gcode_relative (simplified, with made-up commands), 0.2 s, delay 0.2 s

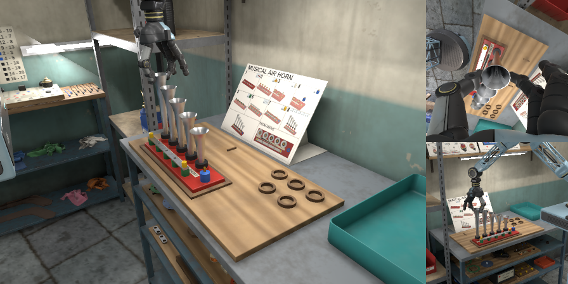R 635 423 287, -1 0 -100, 95 32 -1, 46, tips 0 -38 176, 30 94 176, 0 31 178, -30 98 175. Base. Camera 211 -593 523, 48 77 -42, 84 -54 -4

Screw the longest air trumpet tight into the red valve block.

G91 G1 X-0.7 Y-0.8 Z-0.1 A0.0 B-0.1 C-21.0 S31.0
